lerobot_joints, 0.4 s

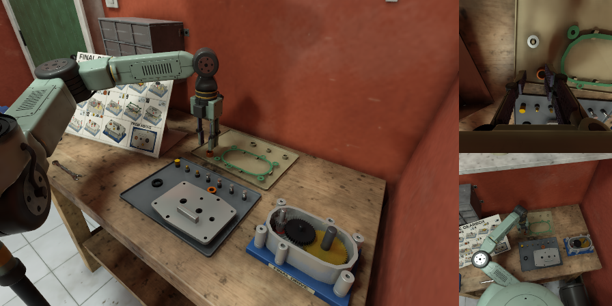R joints -81 100 82 101 78 96 -55, 661 245 52, 0 0 -100, 55 -83 0, 34. Torso joints 615. Base. Camera 410 -372 432, 40 74 -54, 89 -46 4
{"j1.pos": -80.9, "j2.pos": 100.1, "j3.pos": 81.6, "j4.pos": 100.9, "j5.pos": 78.3, "j6.pos": 96.3, "j7.pos": -55.0, "grip.pos": 29, "t1.pos": 614.6, "forward.pos": 0.0, "left.pos": 0.0, "turn_left.pos": 0.0}

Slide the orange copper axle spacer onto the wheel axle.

{"j1.pos": -79.9, "j2.pos": 100.2, "j3.pos": 81.0, "j4.pos": 102.0, "j5.pos": 78.0, "j6.pos": 96.5, "j7.pos": -51.1, "grip.pos": 29, "t1.pos": 614.7, "forward.pos": -0.1, "left.pos": 0.0, "turn_left.pos": 0.0}
